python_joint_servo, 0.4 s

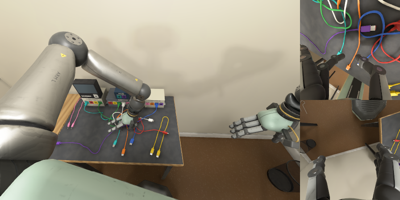R joints 144 57 -139 126 -74 21 59, 424 -330 275, 0 0 -100, 0 100 0, 126, tips 0 -75 145, 23 74 147, 0 74 147, -23 74 147. L joints 103 22 -135 108 -70 10 -75, 411 247 71, -22 33 -92, 39 -83 -39, 25, tips 0 22 145, 23 -101 130, 0 -20 147, -23 -96 134. Torso joints 799. Base. Camera 131 19 702, 64 17 -75, 25 -97 0
right.servo_j([2.512, 1.002, -2.431, 2.191, -1.295, 0.359, 1.031])
right.gripper.move(0.126)
right.move_thumb(0.000, -0.075, 0.145)
right.move_index(0.023, 0.074, 0.147)
right.move_middle(0.000, 0.074, 0.147)
right.move_ring(-0.023, 0.074, 0.147)
left.servo_j([1.799, 0.382, -2.359, 1.880, -1.215, 0.172, -1.307])
left.gripper.move(0.025)
left.move_thumb(0.000, 0.022, 0.145)
left.move_index(0.023, -0.101, 0.130)
left.move_middle(0.000, -0.020, 0.147)
left.move_ring(-0.023, -0.096, 0.134)
torso.move(0.799)
base.move(0.000, 0.000, 0.000)

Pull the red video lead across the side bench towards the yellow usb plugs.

right.servo_j([2.520, 1.003, -2.430, 2.188, -1.301, 0.366, 1.026])
left.servo_j([1.756, 0.679, -2.174, 2.037, -1.076, -0.007, -1.124])
left.move_index(0.023, -0.103, 0.129)
left.move_ring(-0.023, -0.102, 0.130)
torso.move(0.796)
